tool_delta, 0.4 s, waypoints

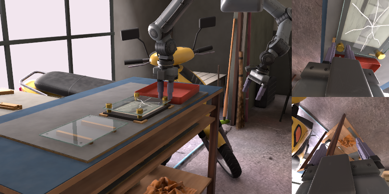R 577 428 1698, -28 95 11, 43 23 -87, 94. L 82 339 1313, 0 100 0, -88 0 47, 32. Base. Camera 1260, 0 25 97, 100 0 0

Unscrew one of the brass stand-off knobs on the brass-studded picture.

R500500500500501501500 L500500501500500500468 B500500500
